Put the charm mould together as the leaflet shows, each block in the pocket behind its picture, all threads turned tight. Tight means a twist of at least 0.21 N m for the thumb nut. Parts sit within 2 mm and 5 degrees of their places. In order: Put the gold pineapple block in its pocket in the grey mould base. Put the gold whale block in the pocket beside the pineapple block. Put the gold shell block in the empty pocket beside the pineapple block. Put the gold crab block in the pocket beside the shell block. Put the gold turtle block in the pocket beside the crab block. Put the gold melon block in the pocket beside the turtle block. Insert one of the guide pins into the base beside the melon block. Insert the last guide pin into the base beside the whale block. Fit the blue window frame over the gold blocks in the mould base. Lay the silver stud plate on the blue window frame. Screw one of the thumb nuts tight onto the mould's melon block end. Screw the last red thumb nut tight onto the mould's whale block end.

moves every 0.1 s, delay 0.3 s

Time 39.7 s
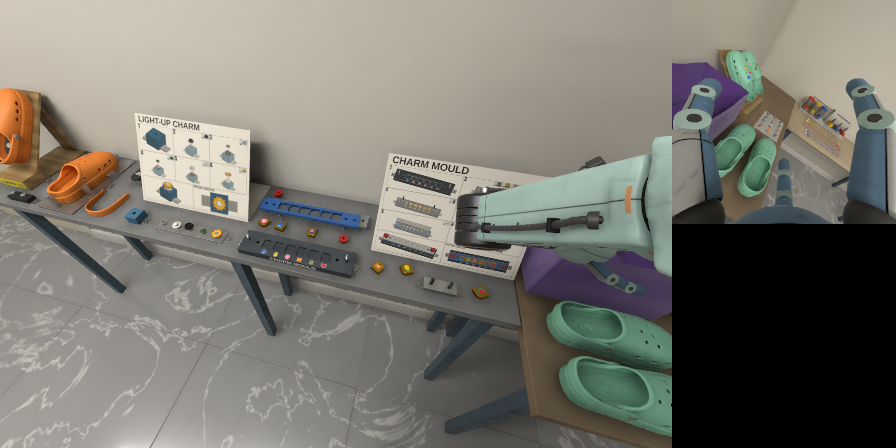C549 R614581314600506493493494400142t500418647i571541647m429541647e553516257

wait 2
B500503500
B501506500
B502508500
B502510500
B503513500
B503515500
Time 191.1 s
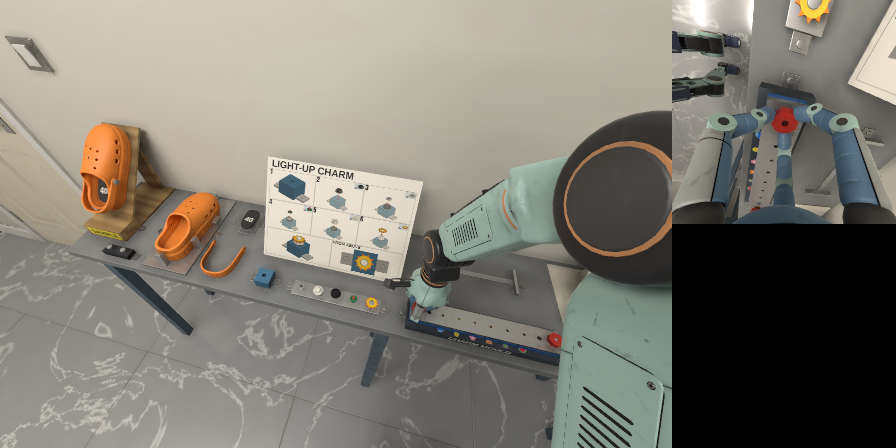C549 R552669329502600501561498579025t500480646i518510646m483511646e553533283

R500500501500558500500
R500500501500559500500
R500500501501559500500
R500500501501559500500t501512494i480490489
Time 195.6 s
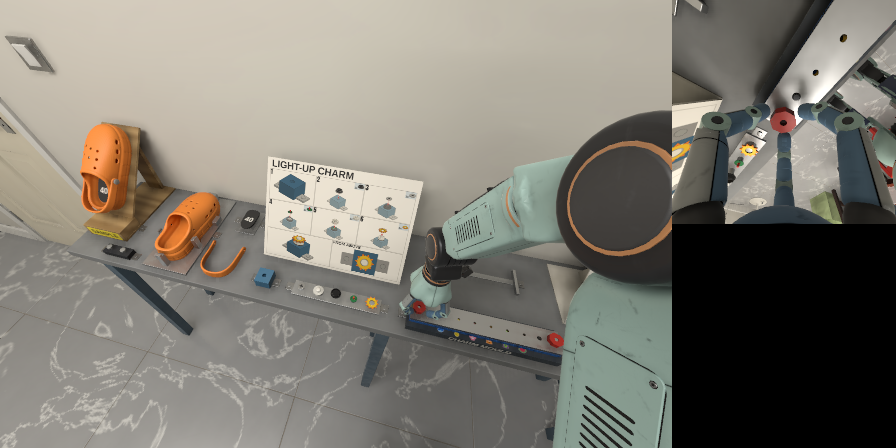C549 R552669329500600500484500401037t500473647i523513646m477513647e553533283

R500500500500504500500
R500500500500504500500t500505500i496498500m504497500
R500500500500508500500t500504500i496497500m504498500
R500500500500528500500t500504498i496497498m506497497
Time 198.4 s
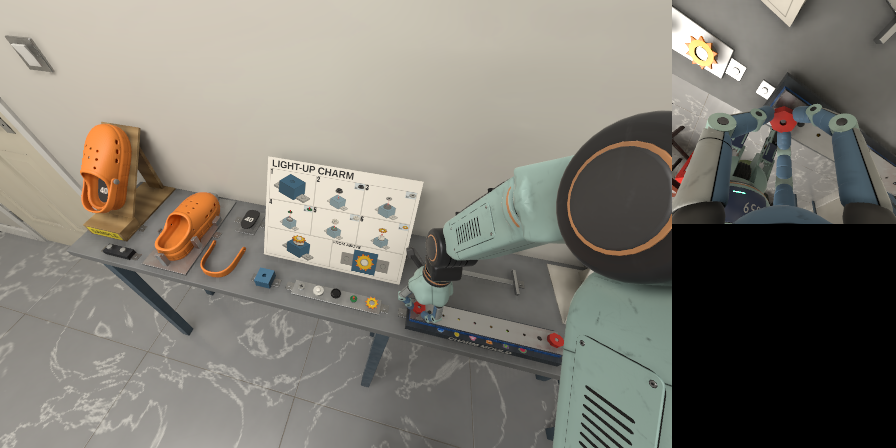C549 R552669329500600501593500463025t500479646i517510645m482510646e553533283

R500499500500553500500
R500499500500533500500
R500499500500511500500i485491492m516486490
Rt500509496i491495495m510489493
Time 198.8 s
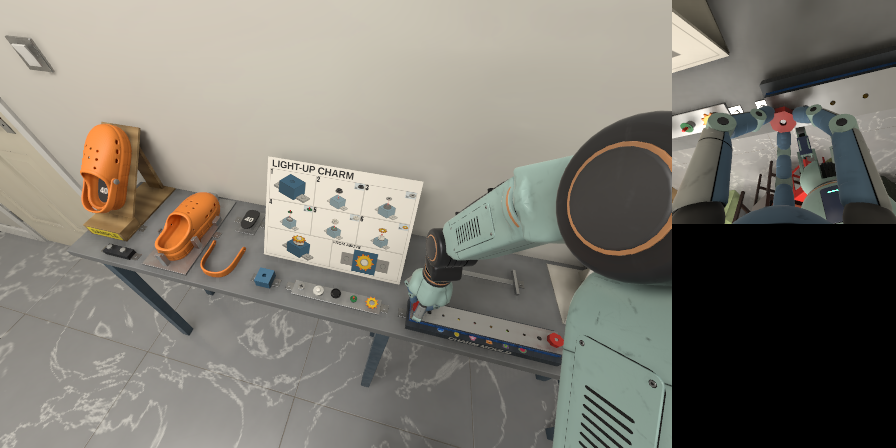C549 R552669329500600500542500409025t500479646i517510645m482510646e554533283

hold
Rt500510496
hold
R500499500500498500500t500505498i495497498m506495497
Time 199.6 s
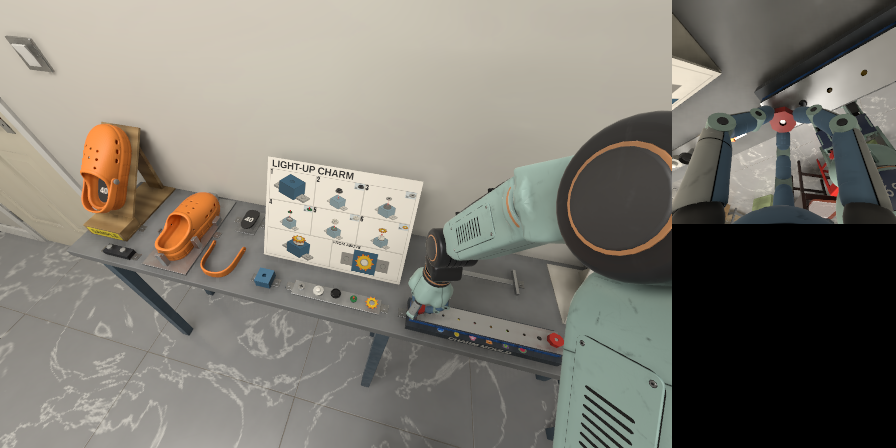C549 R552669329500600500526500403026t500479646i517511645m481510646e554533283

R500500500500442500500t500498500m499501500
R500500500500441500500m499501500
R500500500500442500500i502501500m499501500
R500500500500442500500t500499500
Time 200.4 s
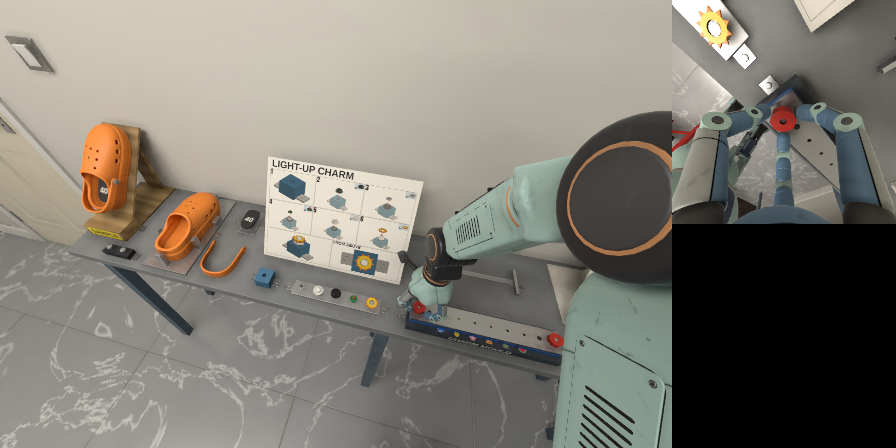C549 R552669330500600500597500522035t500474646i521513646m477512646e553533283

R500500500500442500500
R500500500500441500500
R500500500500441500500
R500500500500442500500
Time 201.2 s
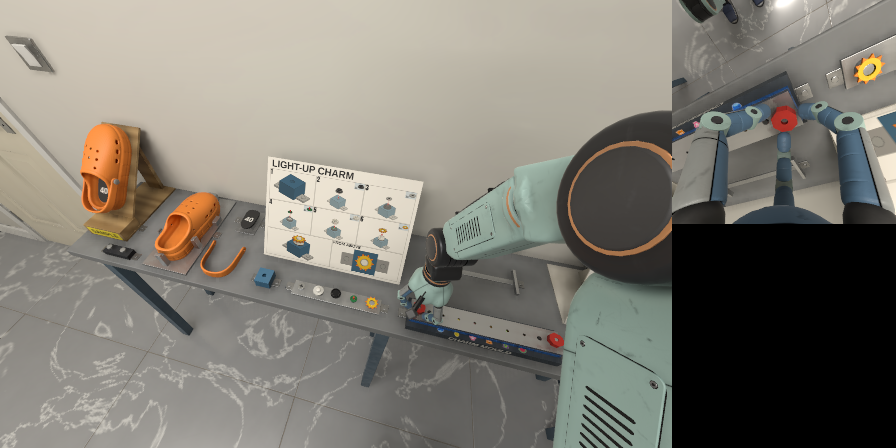C549 R552669330500600500457500590037t500474646i523513646m477513647e553533283

R500500500500441500500
R500500500500441500500
R500500500500441500500
R500500500500441500500
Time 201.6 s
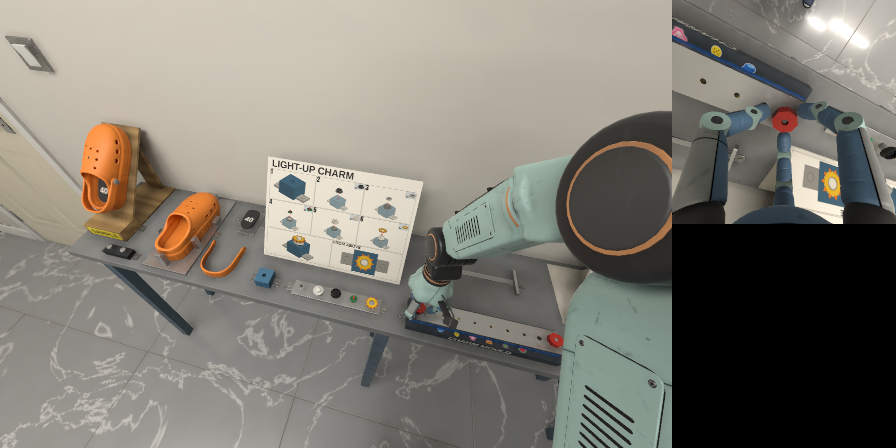C549 R552669329500600500403500522037t500474646i523513646m477513647e553533283

R500500500500442500500
R500500500500442500500
R500500500500442500500
R500500500500455500500
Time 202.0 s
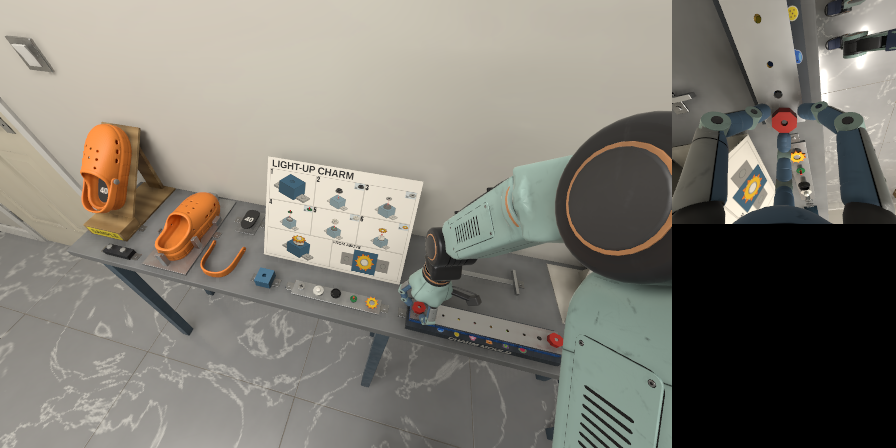C549 R552669329500600500429500429037t500474646i523513646m477513647e553533283

R500500500500478500500
hold
hold
R500500500500503500500t500504500i496498500m504498500
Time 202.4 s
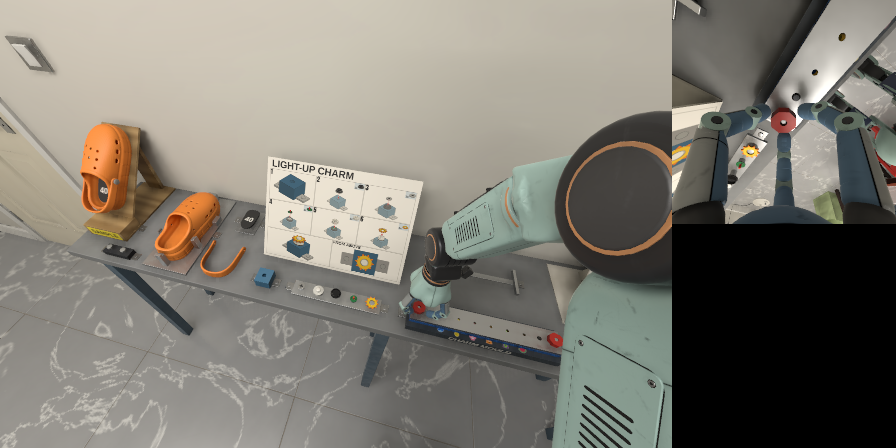C549 R552669329501600500484500401037t500474646i523513646m477513647e553533283

R500500500500504500500
R500500500500504500500i496498500m504497500
R500500500500509500500t500504500i496498500m504498500
R500500500500528500500t500502500i497498499m504498499
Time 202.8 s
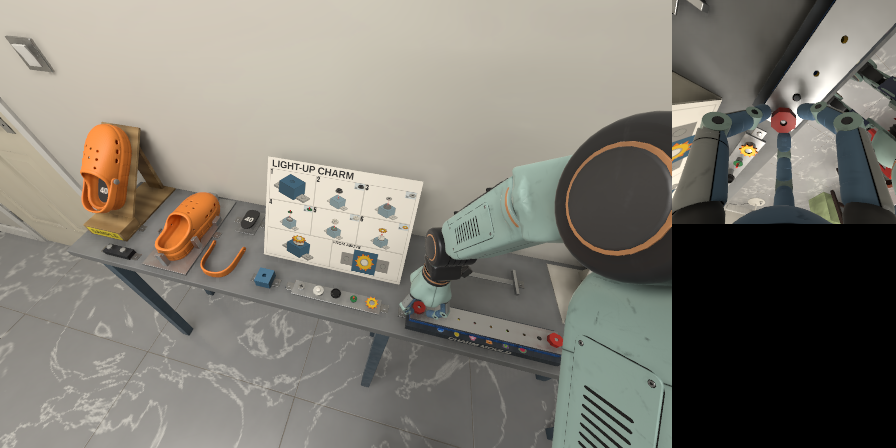C549 R552669329501600500482500402033t500476646i522512646m479512647e553533283

R500500500500548500500t500505498i493496497m508495496
R500500500500556500500t500508496i488494494m512491493
R500500501500559500500t500509496i487494494m512490493
R500500501500559500500t500510495i485494492m514489492
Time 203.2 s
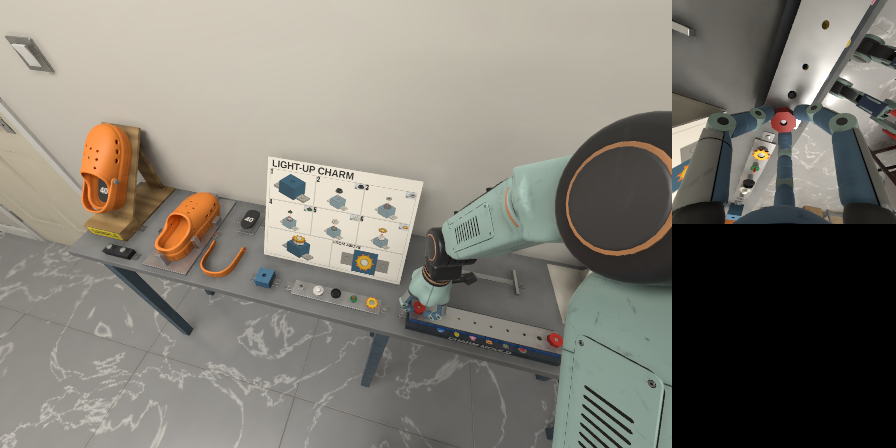C549 R552669329500600500444500417027t500479646i519510646m482512647e553533283

R500499501500560500500t500511495i483493491m516488491
R500499501500559500500t500512494i482493490m516487490
R501499501500558500500i482493491
R501499501500558500500
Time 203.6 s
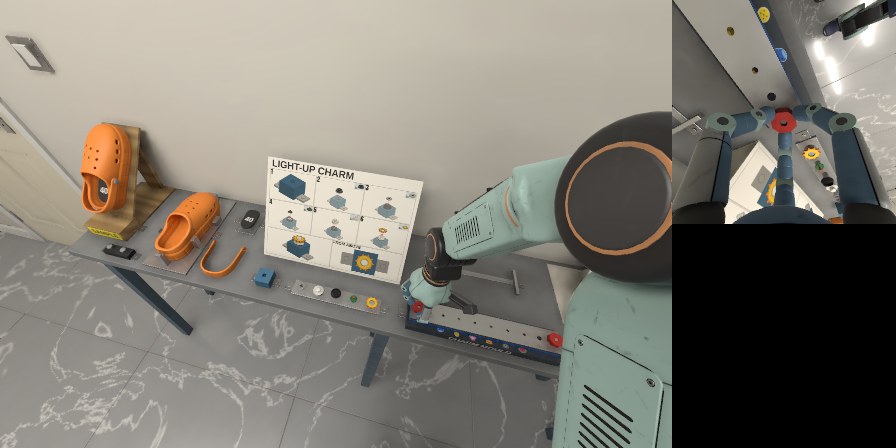C549 R552669329500600500402500481025t500480645i518509646m483512646e553533283

R501499501500559500500t500511495
R501499501500560500500
R501499501500560500500
R501499501500558500500
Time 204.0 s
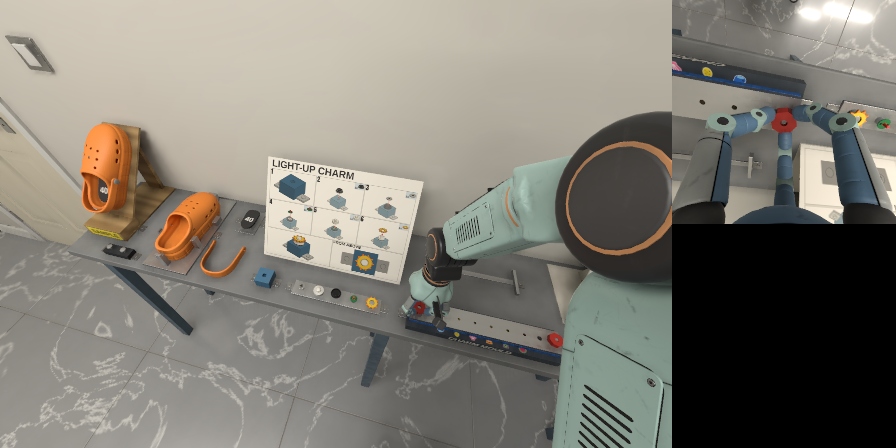C549 R552669329500600500423500564025t500480645i518509646m483512646e554533283

R501499500500559500500i481494491
R501499500500560500500
R501499500500559500500
R501499500500560500500
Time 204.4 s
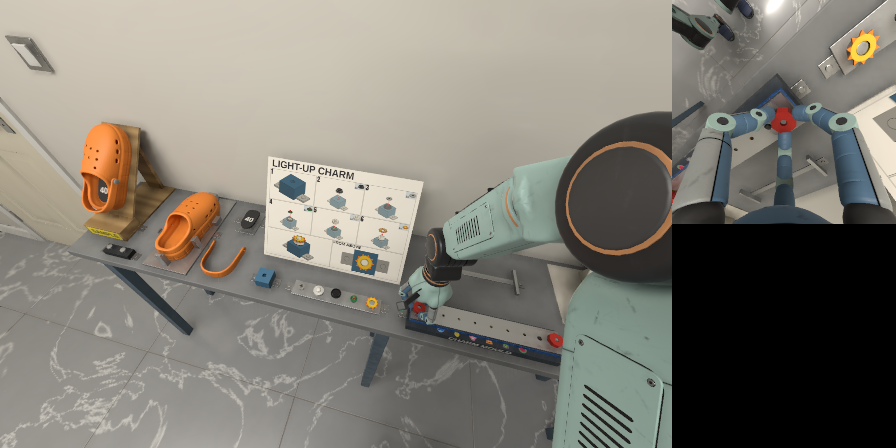C549 R552669329499600500503500600025t500480645i518509646m483511646e554533283

R501499499500559500500
R501499499500558500500t500512494i482495491m516487490
R501499499500558500500
R501499499500558500500
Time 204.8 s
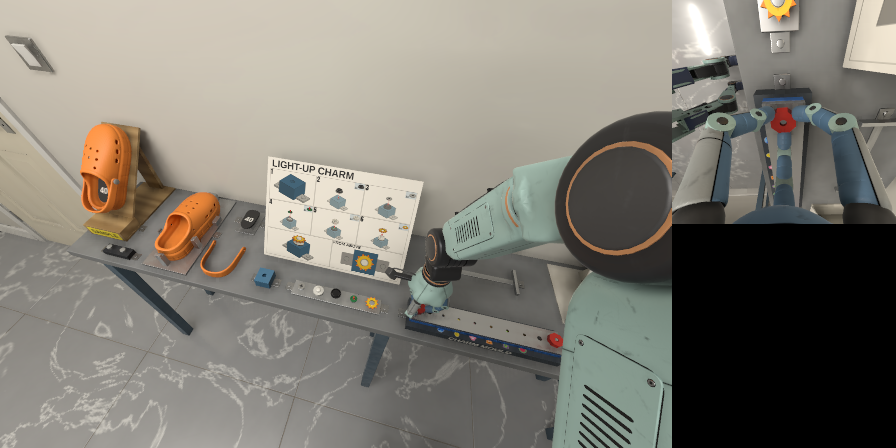C549 R552669330500600501581500559025t500479645i518509645m482511646e554533283

R500499499499560500500
R500499499499559500500
R500499499500558500500
R500499499500558500500
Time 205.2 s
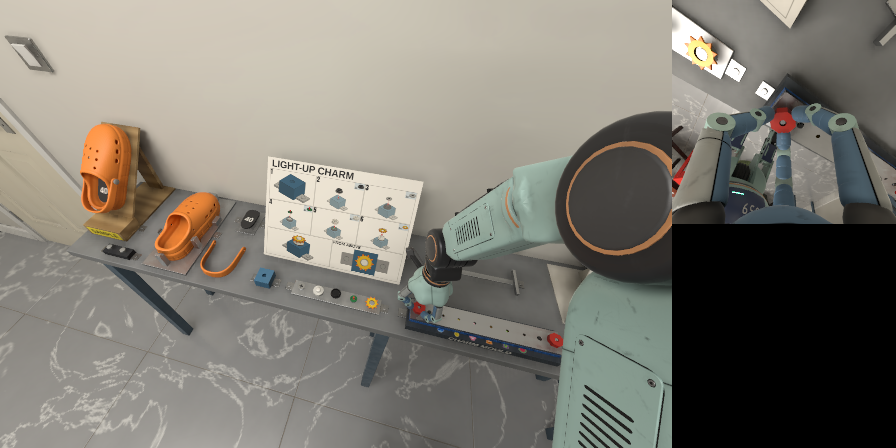C549 R552669330500600500593500464025t500479645i517509645m482510646e553533283

R500499500500554500500
R499499500500533500500
hold
hold
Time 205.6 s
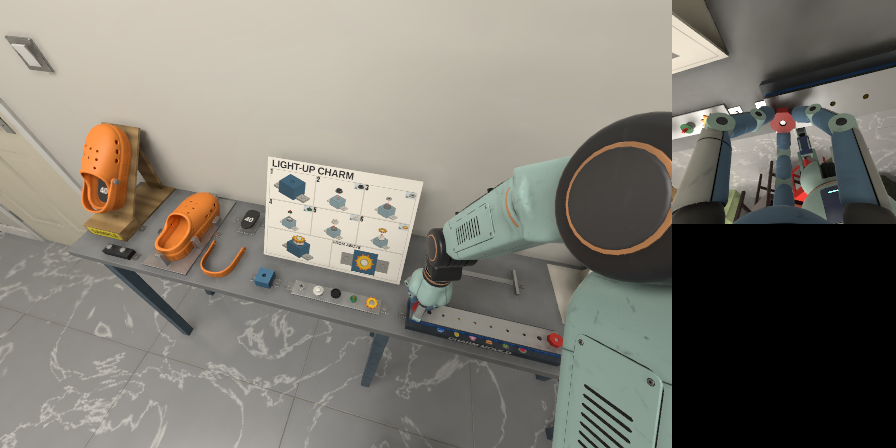C549 R552669329500600500541500409025t500479645i517509645m482510646e554533283

hold
R499499500500496500500t500506498i491497497m509494496
R499499500500489500500t500499500i499500500m501500500
R499499500500469500500t500498500i502501500m498501500
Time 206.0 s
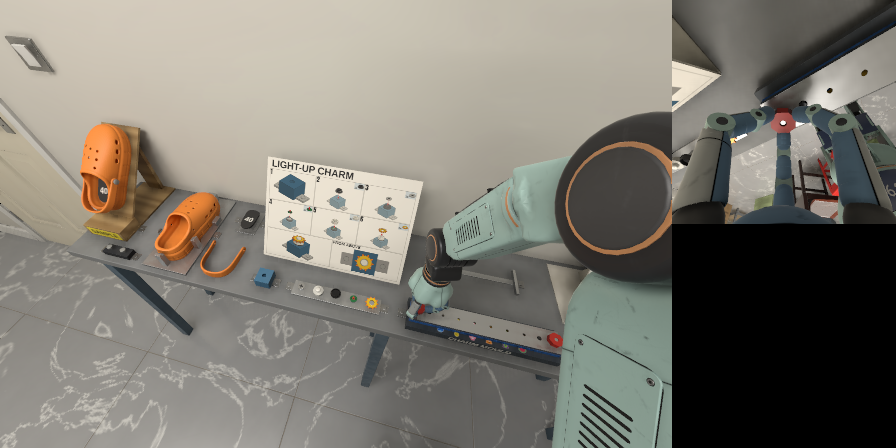C549 R552669329500600500524500403025t500480645i517510645m482510646e553533283

R499499500500450500500t500497500i502501500m498501500
R499499500500442500500
R500500500500440500500
R500500500500441500500t500501500
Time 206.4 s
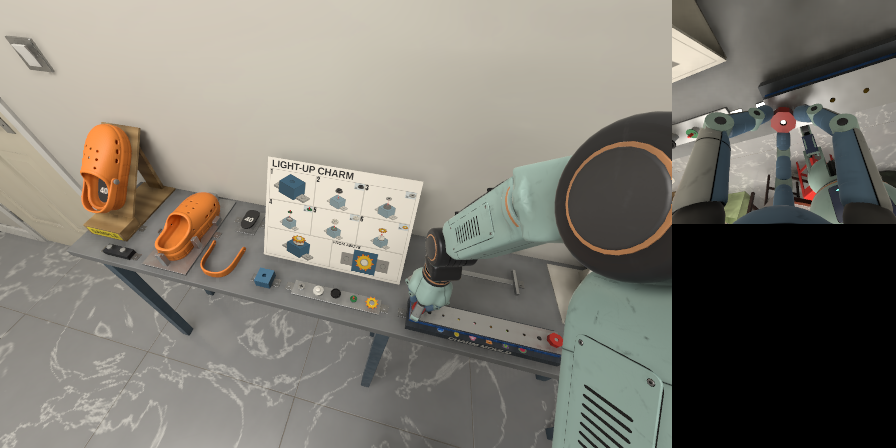C549 R552669330500600500553500415029t500477646i518511646m480511646e553533283

R500500500500441500500i500499499
R499499500500441500500
R500500500500442500500i501501500m499501500
R500500500500441500500t500499500i501500500
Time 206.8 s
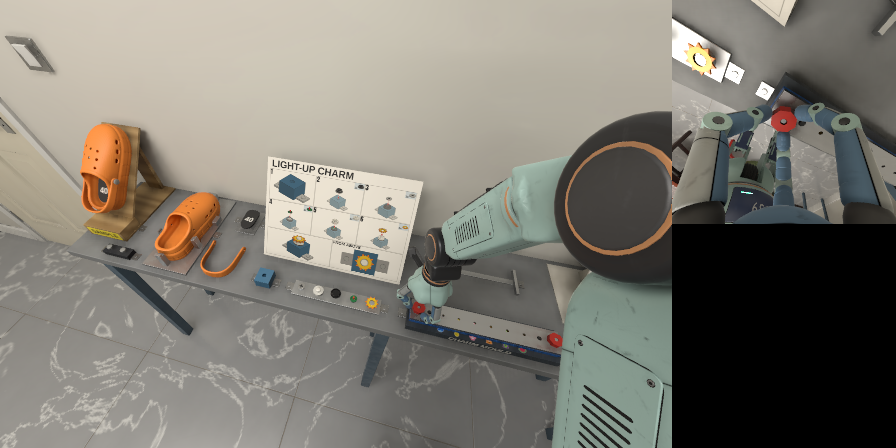C549 R552669329500600500599500490031t500476646i520512646m479511646e553533283

R500500500499442500500
R500500500499442500500i501500500
R500500500500440500500t500499501i501501501m499501500
R500500500500440501500i501501501
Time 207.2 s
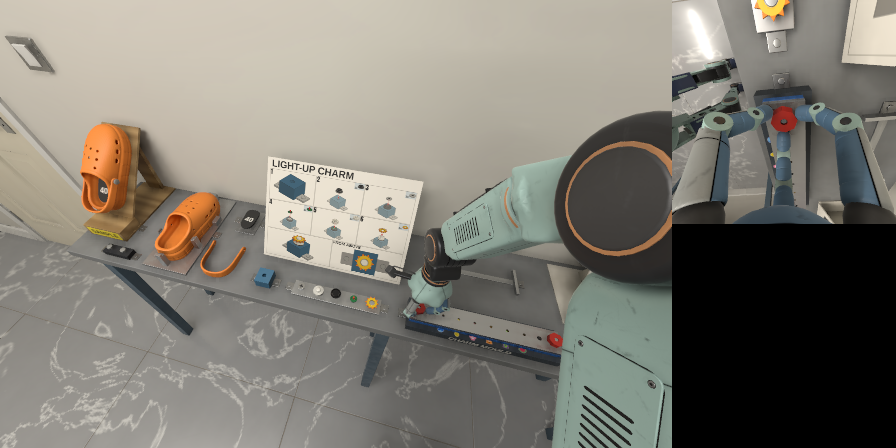C549 R552669330501600500571499571032t500476646i520512646m478512646e553533283

R500500500500442500500t500498501i502501501
R500500500500442500500
R500500500499442500500
R500500500499442500500
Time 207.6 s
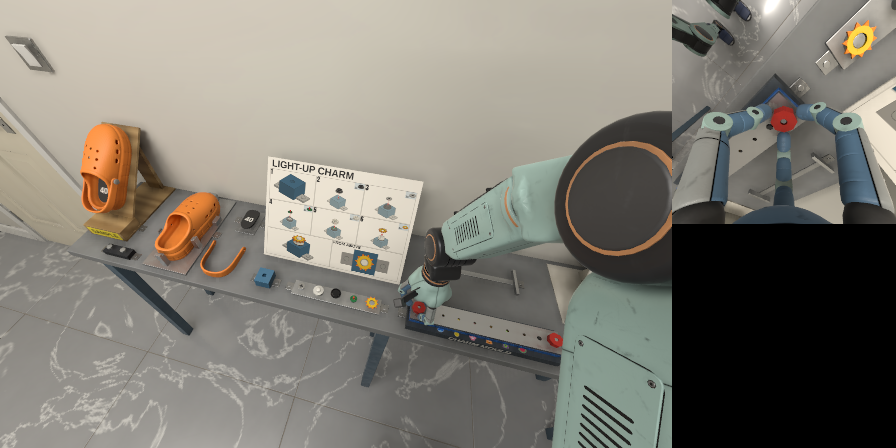C549 R552669330500600500488500599035t500475647i522513646m477513647e553533283

R500500500500440500500
R500500500500441500500
R500500500500442500500
R500500500500442500500
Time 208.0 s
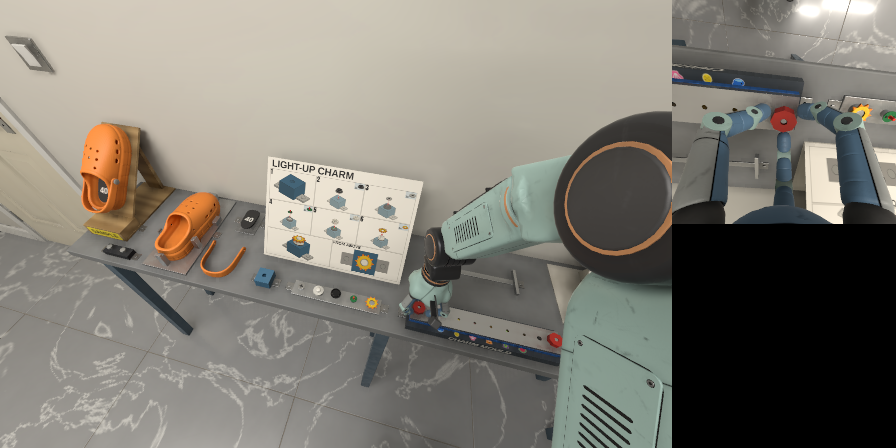C549 R552669329500600500415500553036t500474647i522513647m477513647e553533283

R500500500500441500500
R500500500500441500500
R500500500500442500500
R500500500500442500500
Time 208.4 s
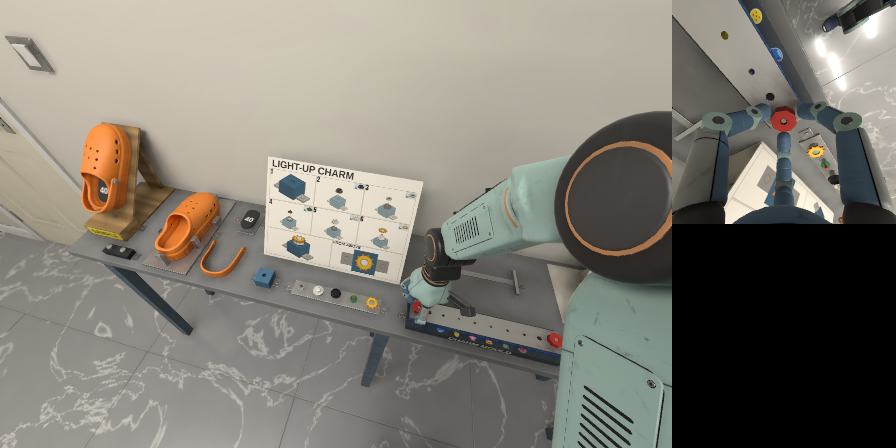C549 R552669329500600500406501466036t500474647i522513647m477513647e553533283

R500500500499447500500
R500500500500467500500
hold
R500500500500499500500
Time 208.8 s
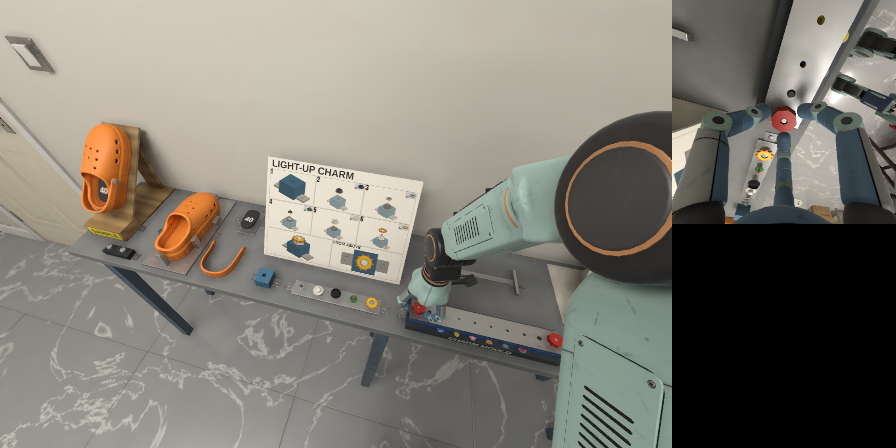C549 R552669329500600500466500406036t500474647i522513647m477513647e553533283

hold
Rt500505500i496498500m504498500
R500500500500502500500
R500499500500504500500t500505500i496498500m504498500
R500499500500504500500t500501500i499500500m501500500
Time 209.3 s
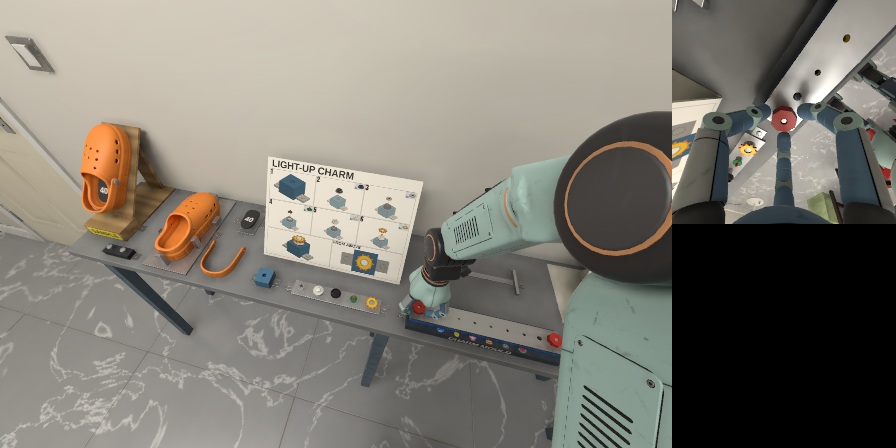C549 R552669329500600500484500401036t500474647i522513647m477513647e553533283

R500500500500508500500t500507497i493496497m507496497
R500500500500528500500t500512494i486492492m514492493
R500500499500548500500t500515493i482490490m516490491
R500500499500556500500
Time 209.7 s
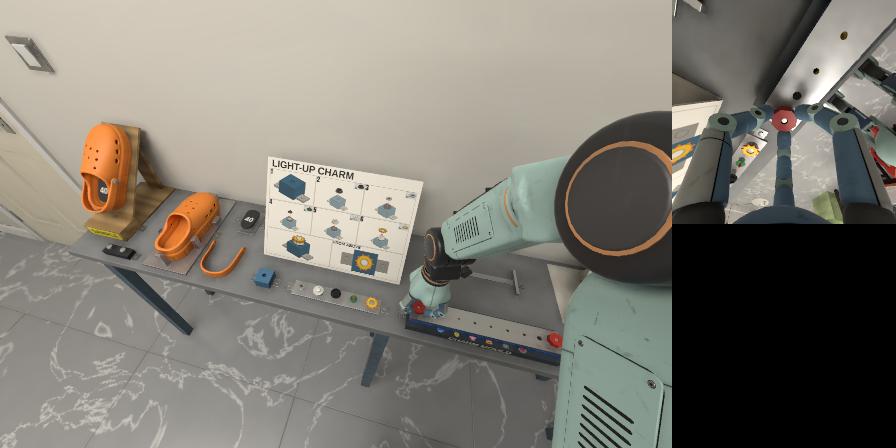C549 R552669330500600500480500402029t500477647i520511647m481511647e553533283

R500499499500559500500m515491491
R500499499500559500500t500515493
R500499500500560500500i482491491
R500499500499559500500
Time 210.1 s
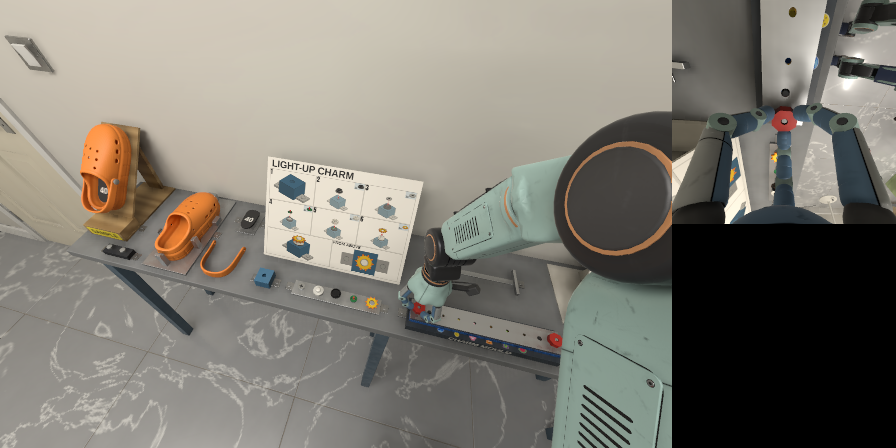C549 R552669329500600500427500432025t500479646i518510646m483510645e553533283

R500499499499559500500
R499499499500559499500
R499499500500560499500
R499499500500559500500
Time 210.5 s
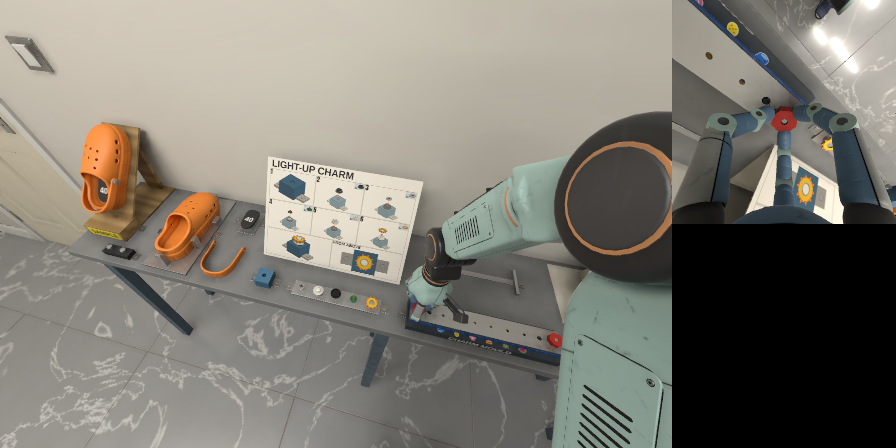C549 R552669330500600499403500525025t500479646i518510646m483510645e553533283

R500499500500558500500
R500499500500558500500
R499499500500559500500
R500499500500559500500
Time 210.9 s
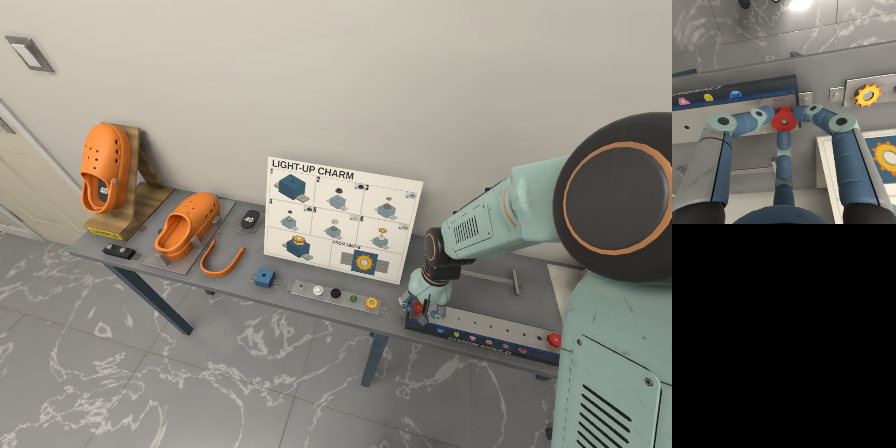C549 R552669329500600499450501587025t500479646i518510646m482510645e553533283

R500499500500560499500
R500499500500559499500
R500500500501559500500
R500499500501560500500
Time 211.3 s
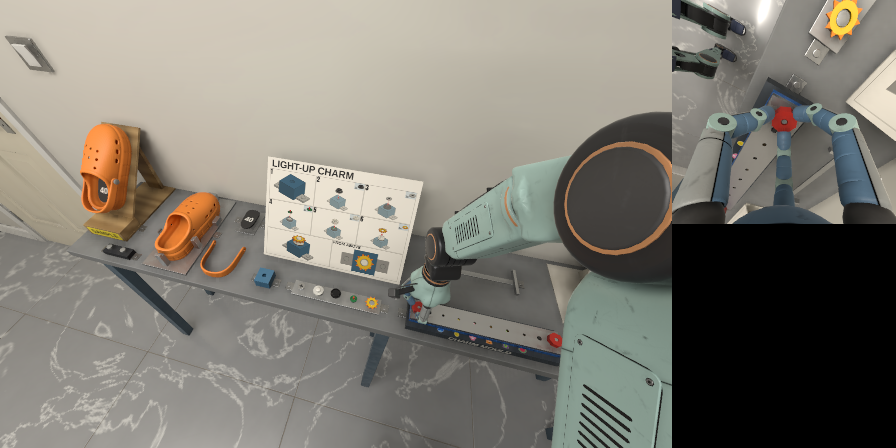C549 R552669329500600499546501589025t500479646i518510646m483510645e553533283

R500499500500559500500
R500500500500558500500
R500499500500559500500
R500499500500559500500
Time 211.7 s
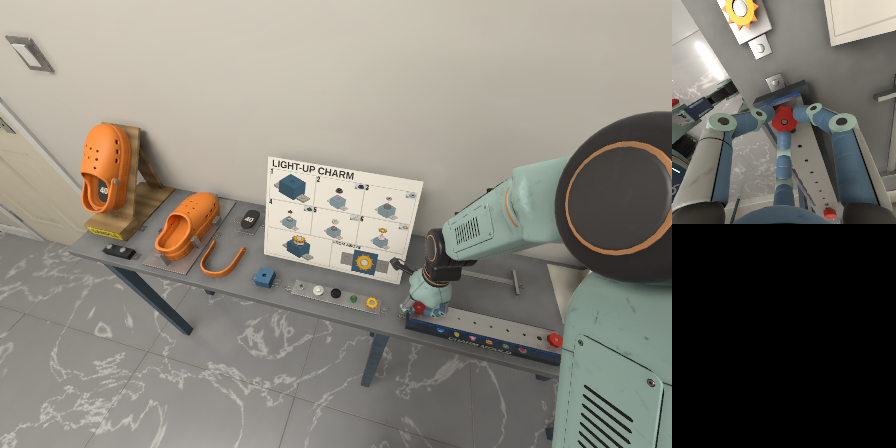C549 R552669329500600500596500529025t500479646i518510646m483510645e553533283

R500500500499559499500
R500499500499557499500
R500499500500552500500
R500499499501533500500
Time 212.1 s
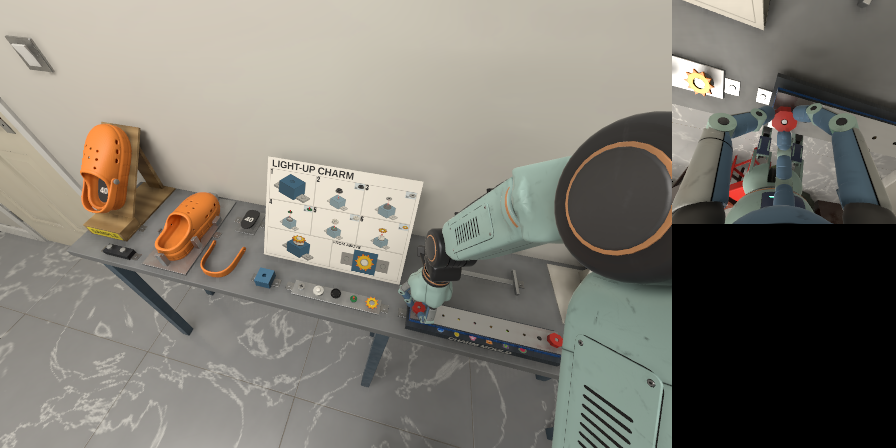C549 R552669329500600501583501444025t500479646i518510646m483510645e553533283

hold
R500499500500502500500
hold
R500499499500499500500t500511495i486493493m512493494
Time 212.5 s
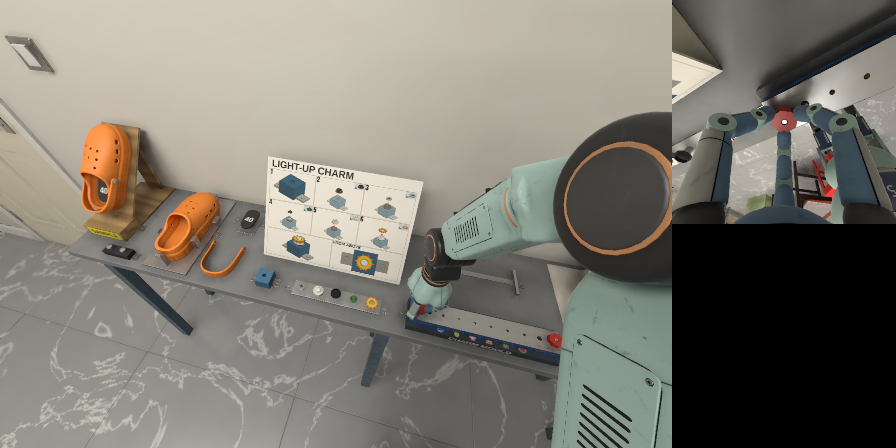C549 R552669329500600500526500403025t500479646i518510646m483510645e553533283

R500499499500496500500t500504498i495498498m504497498
R500499500500489500500t500499500i501500500m499501500
R500500500499470500500t500497500i503501500m497502500
R500500499499452500500t500497500i503501500
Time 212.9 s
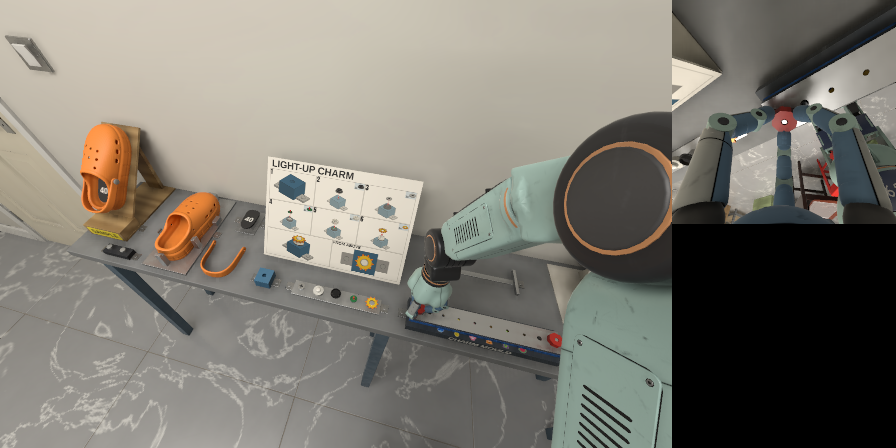C549 R552669329500600500525500403025t500479646i518510646m483510645e553533283

R501500500500443500500
R501500500500441501500
R501500500500440501500t500499500
R500500500500441500500t500499500i501501500m499501501
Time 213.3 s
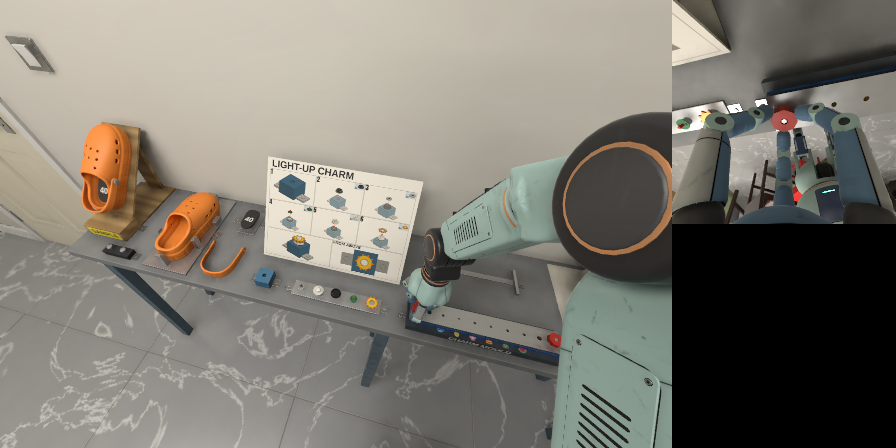C549 R552669329500600500571499430032t500476646i521512646m480512645e553533283

R500500500500442500500t500499500m498501501
R500500500500441501500t500499500i501501500
R500500500500442501500
R500500500500441500500
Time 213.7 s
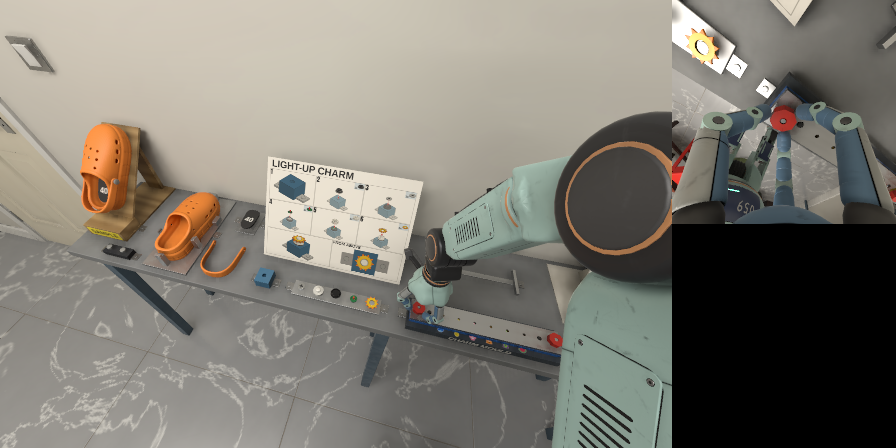C549 R552669329500600500599500513034t500475646i522512646m479512646e553533283

R500500500500440500500
R500500500500442500500
R500500500500441500500
R500500500500441500500
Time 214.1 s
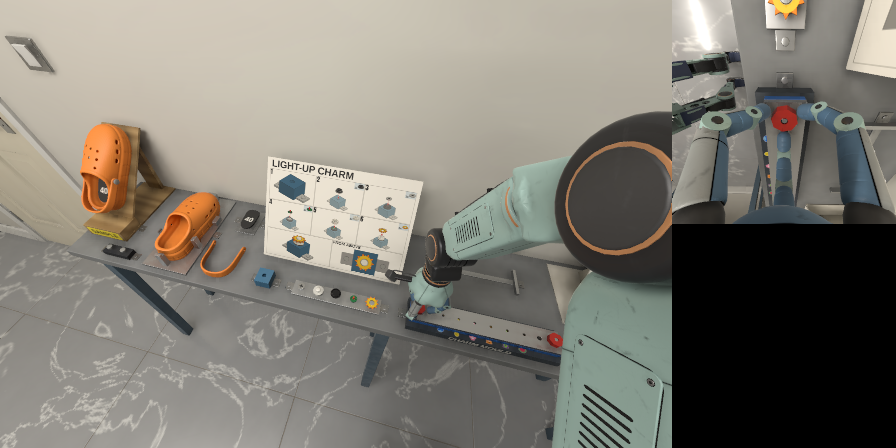C549 R552669329500600500561500579036t500474646i522513646m478513646e553533283

R500500500500440500500
R500500500499441500500
R500500500499442500500
R500500500500441501500
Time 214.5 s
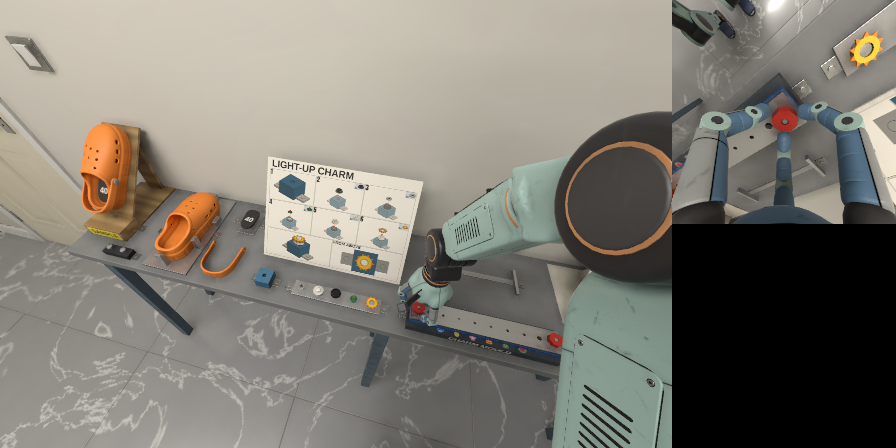C549 R552669329500600500477500597036t500474646i522513646m478513646e553533283

R500500500500441501500
R500500500500441500500
R500500500500441500500
R500500500500442500500
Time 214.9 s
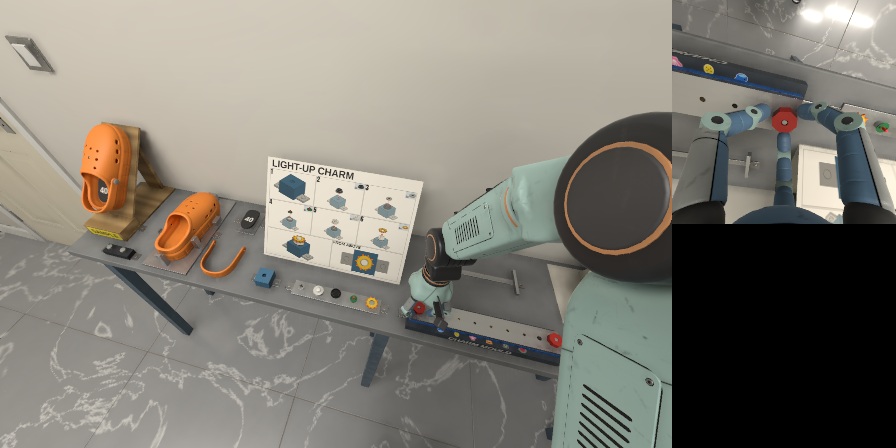C549 R552669329500600500409500542036t500474646i522513646m478513646e554533283

R500500500500441500500
R500500500500442501500
R500500500500441501500
R500500500500446500500
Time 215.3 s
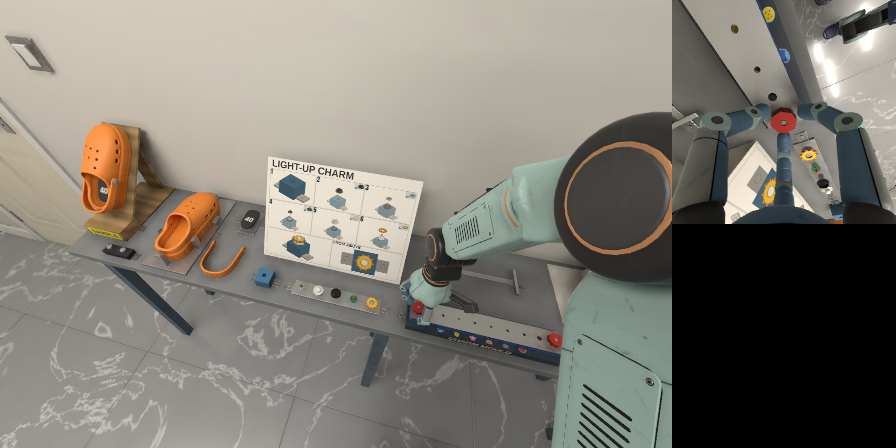C549 R552669329500600499411500455036t500474646i522513646m478513646e553533283

R500500500500467500500
hold
hold
hold
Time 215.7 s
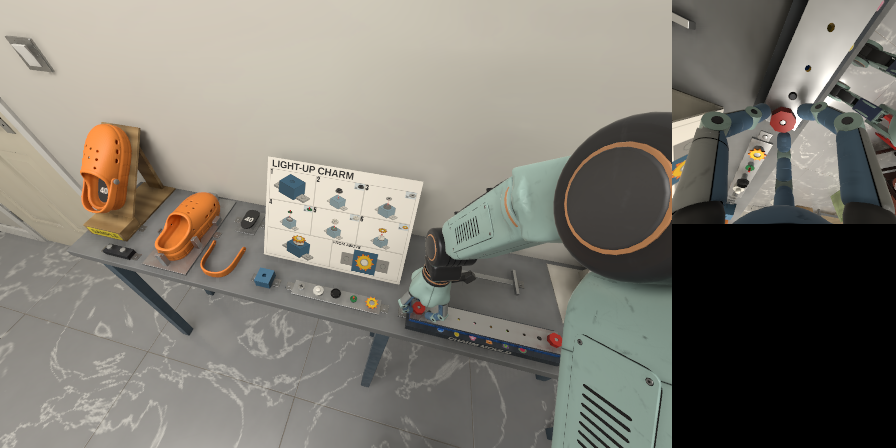C549 R552669329500600499476499403036t500474646i522513646m478513646e553533283

R500500500500502500500t500504500i496498500m504498500
R500500500500504500500
R500500500500505500500t500504500m504498500
R500500500500508500500t500504500i496498500m499500500
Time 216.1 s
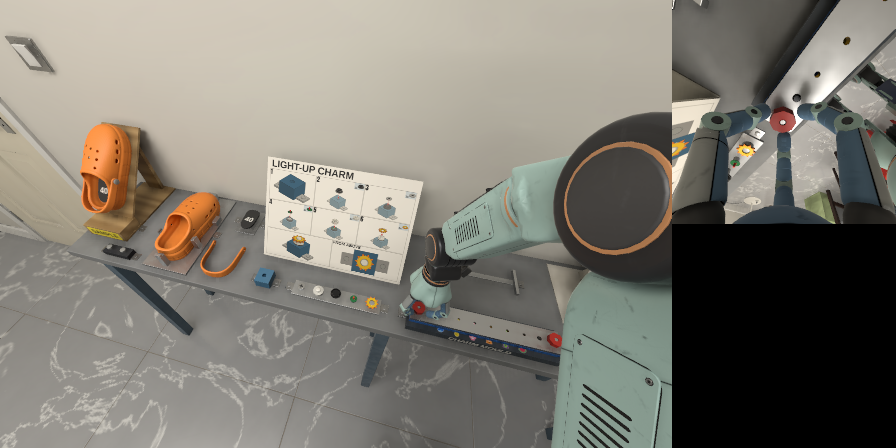C549 R552669329500600499486499401036t500474646i522513646m478513646e553533283

R500500500500527500500t500499500i496498500m499500500
R500500500500548500500t500499500i496498500
R500500500500557500500t500506498i494497497m508495497
R500500500500559500500t500513495i487493493m515491493
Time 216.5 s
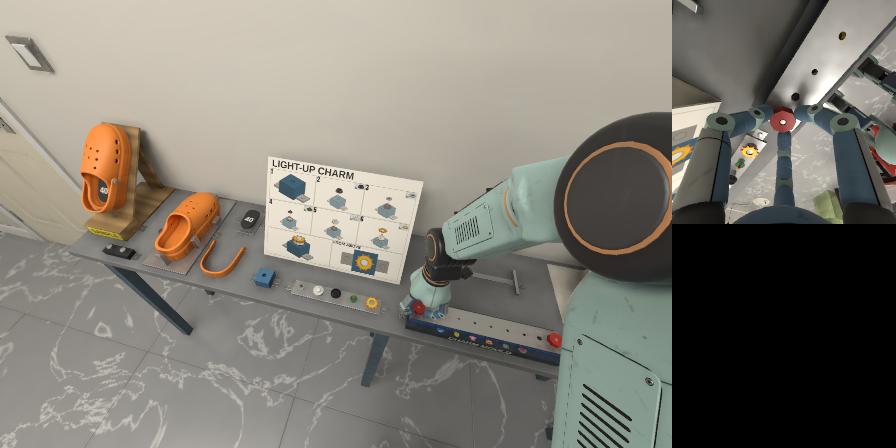C549 R552669329500600499478499403029t500477647i518511646m480512647e553533283

R500500500500558500500t500516493i481491489m520488489
R500500500500560500500
R500500501500558500500
R500499501500558500500
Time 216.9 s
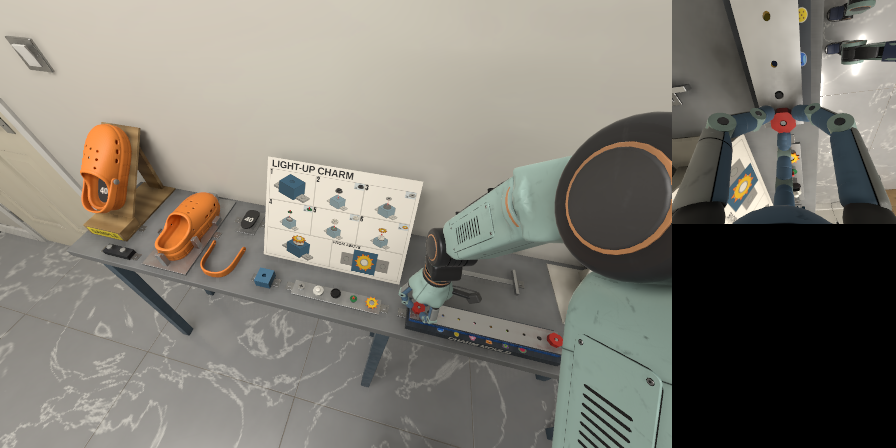C549 R552669329499600500415499448025t500480646i518508646m481511646e554533283

R500499501500560500500
R500499501500560500500i481493490
R501499501499558500500
R501499500499560500500
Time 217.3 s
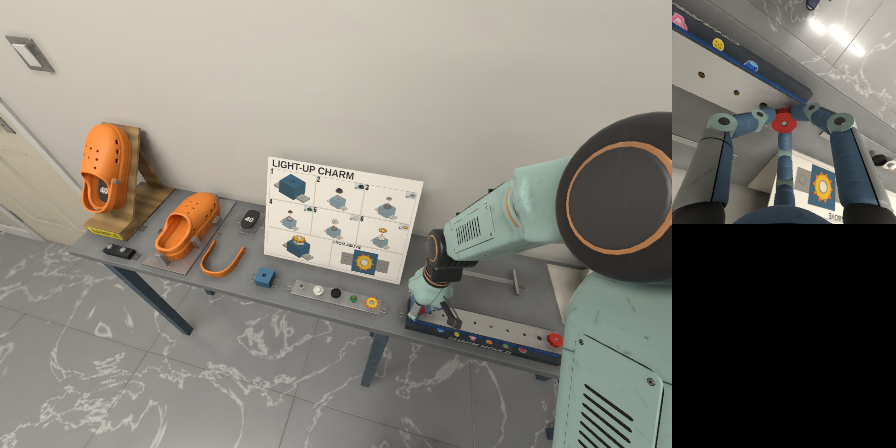C549 R552669329499600500406499534024t500481645i518508646m482512646e554533283

R501499500500560500500i480494489m516486490
R501499500500559500500i479495489
R501499500500558500500
R501499500500559500500i478498490m514484490
